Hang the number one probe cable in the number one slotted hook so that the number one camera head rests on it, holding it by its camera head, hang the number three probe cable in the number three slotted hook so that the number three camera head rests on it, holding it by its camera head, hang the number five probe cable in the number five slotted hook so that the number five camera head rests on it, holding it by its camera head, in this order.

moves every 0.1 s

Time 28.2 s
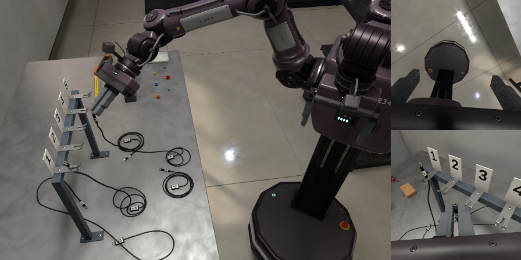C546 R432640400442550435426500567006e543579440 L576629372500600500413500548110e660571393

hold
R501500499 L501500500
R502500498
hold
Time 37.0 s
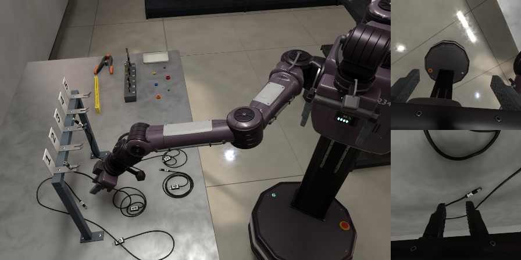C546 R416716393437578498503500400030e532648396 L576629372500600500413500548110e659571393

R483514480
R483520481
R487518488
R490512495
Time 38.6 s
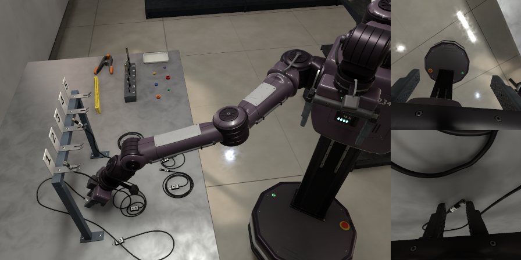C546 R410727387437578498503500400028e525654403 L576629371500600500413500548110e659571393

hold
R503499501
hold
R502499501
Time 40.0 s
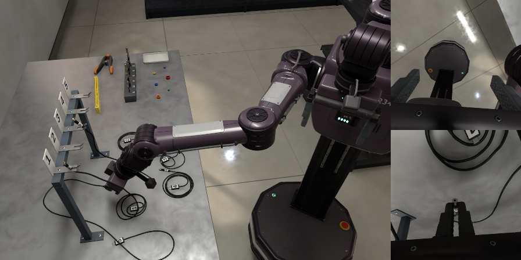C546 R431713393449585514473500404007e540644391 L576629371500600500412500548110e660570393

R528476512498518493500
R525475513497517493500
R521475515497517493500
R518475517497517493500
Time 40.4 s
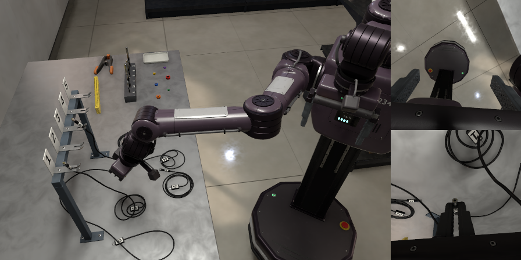C546 R440703399462590522449499414007e542633390 L576629371500600500413500548110e659571393

R515475518496517493500
R513475519495517493500
R512474519495517494500
R512474518495517494500
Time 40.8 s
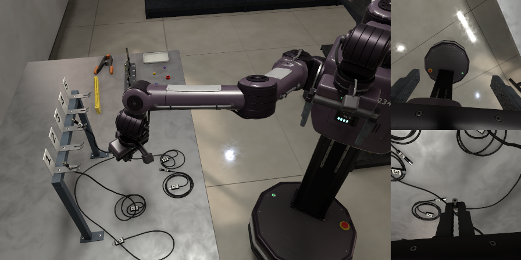C546 R445693405475594523431499428007e538622396 L576629372500600500413500548110e659571393

R513475519495517494500e488471522
R513475519494516495500e491469524
R513475519493516496500e493468526
R512475519494517496500e494470527
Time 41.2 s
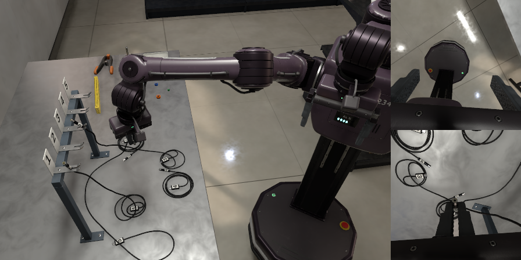C546 R450681415489598518413499451007e535608406 L576629372500600500413500548110e660571393

R512475518494517496500e494473527
R512476517493516497500
R510476517492516497500e497476530
R507477516491516497500e496476536
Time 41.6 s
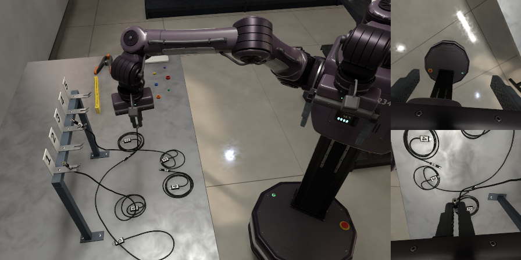C546 R454671422497600508403500474007e534596417 L576629371500600500413500548110e659571393

R504479515490515498500e494481536
R500482512490514498500e493486535
R497483510489514498500e492490536
R493485508488514499500e492493535
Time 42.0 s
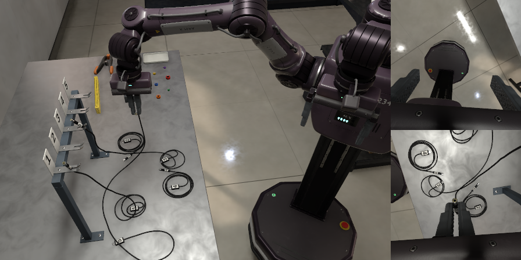C546 R453663427500600492400500496007e533588433 L576629372500600500413500548110e659571393

R491486507488513500500e492496534
R489487506487513501500
R488488505487513502500
R487488504487512502500
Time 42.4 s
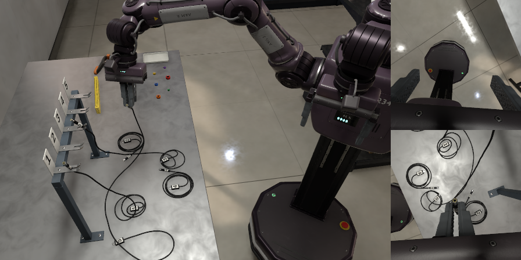C546 R447658429495596473401500516007e531586447 L576629372500600500413500548110e660571393

R487487504487512503500
R486488505487513504500
R487488505487513504500e499501514
R487488505487512505500e499501511
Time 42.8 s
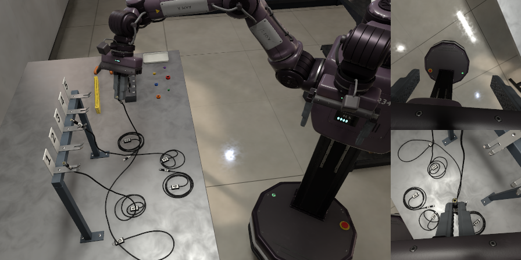C546 R442654431485590458406500533007e531586455 L576629372500600500413500548110e660571393

R487488505488512505500
R487488505488512506500
R487487505488512507500
R487487505488513507500
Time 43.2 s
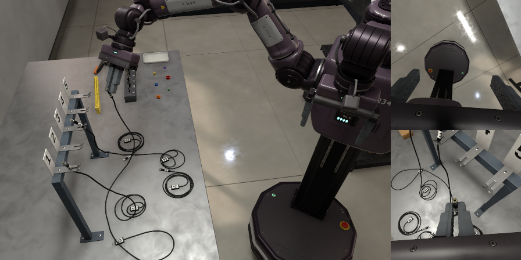C546 R435649433469579446413500550007e533584459 L576629372500600500413500548110e659571393

R487488504489513507500
R486488504489512508500
R487488505490511508500
R493492504494507505500
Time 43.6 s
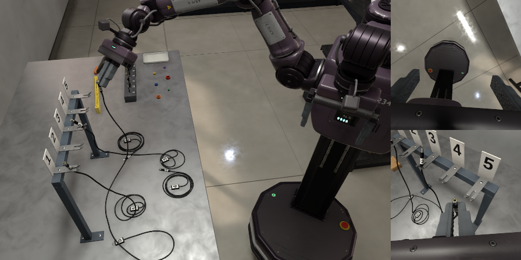C546 R428644435449564442425500566007e536582461 L576629371500600500413500548110e659571393

R500497502498503502500
R502499500
hold
hold
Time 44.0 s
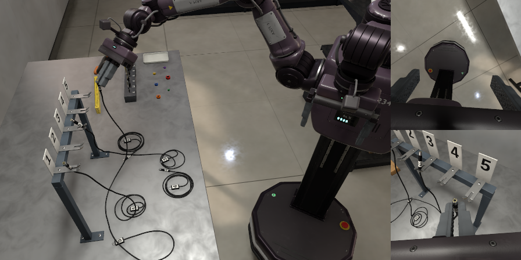C546 R428643435448563442426500567007e537581461 L576629371500600500413500548110e659571393

hold
R493499499
R484499498
R482500498
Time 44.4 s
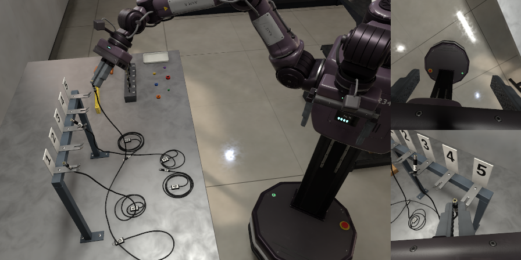C546 R423644434448563442426500567007e534583462 L576629371500600500413500548110e659571393

R485500498
R487501498
R489502498
R493503499
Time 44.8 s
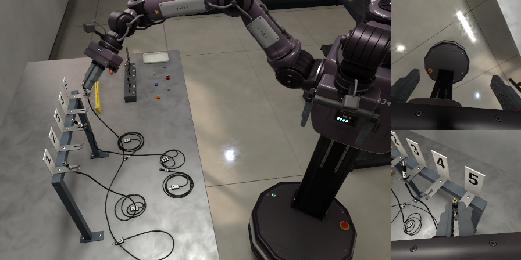C546 R417645433448563442426500567007e529588463 L576629371500600500413500548110e660571393

R496504500
hold
hold
hold
R502498500500500500519
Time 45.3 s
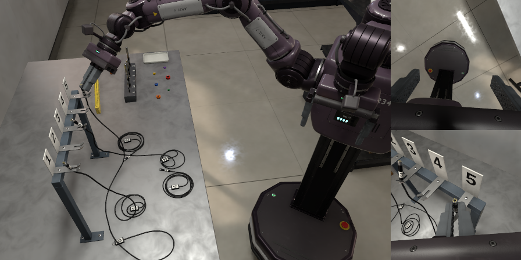C546 R416646433448563442426500567007e527589463 L576629371500600500413500548110e660571393

hold
hold
hold
R502499501
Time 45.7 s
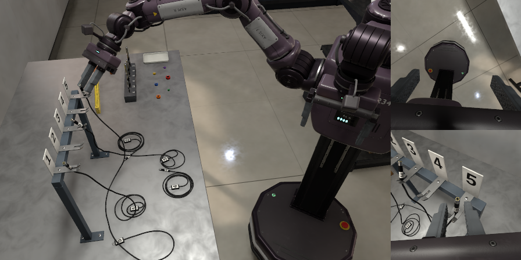C546 R415646433448563442426500567026e527589463 L576629371500600500413500548110e660571393

hold
hold
hold
hold
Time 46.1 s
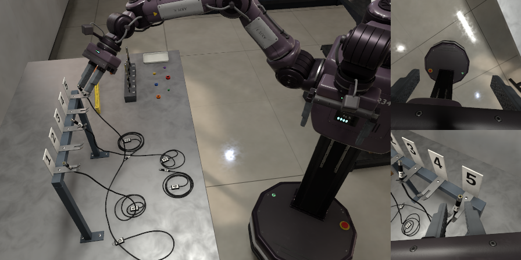C546 R416646433448563442426500567026e527589463 L576629371500600500413500548110e660571393

R509489509
R518479518
R528473522
R533473521e522483498
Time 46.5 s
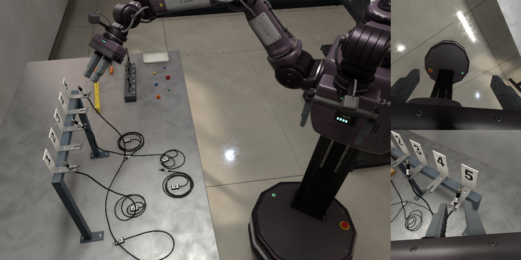C546 R422639439448563442426500567026e534584466 L576629372500600500413500548110e660571393

R534477516e520485490
R531484509e517488488
R518492503
R506498501
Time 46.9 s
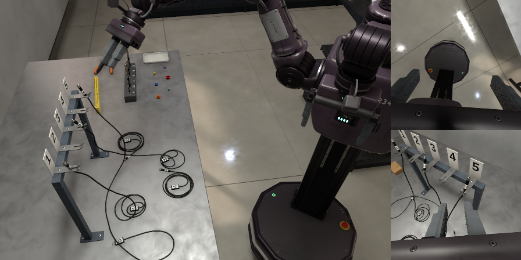C546 R434632444448563442426500567026e542578461 L576629371500600500413500548110e659571393

R501500501
hold
hold
hold
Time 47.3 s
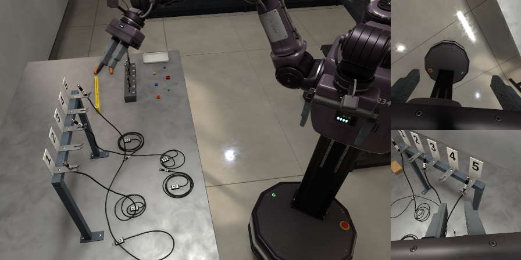C546 R434632444448563442426500567026e542578462 L576629372500600500413500548110e659571393

hold
hold
hold
hold
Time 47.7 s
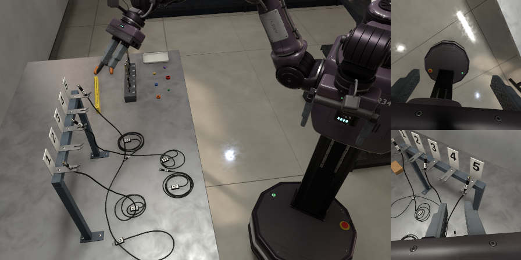C546 R434632444448563442426500567026e542578462 L576629371500600500413500548110e659571393

hold
hold
hold
hold
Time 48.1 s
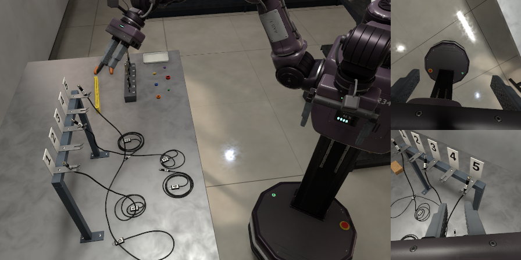C546 R434632444448563442426500567026e542578462 L576629371500600500413500548110e659571393

hold
hold
hold
hold
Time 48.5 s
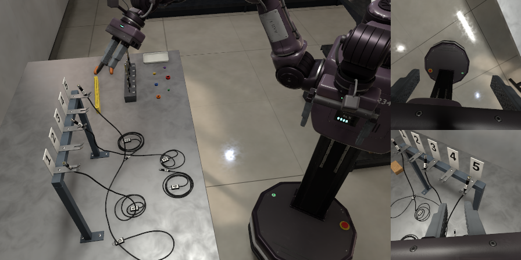C546 R434632444448563442426500567026e542578461 L576629371500600500413500548110e659571393

done
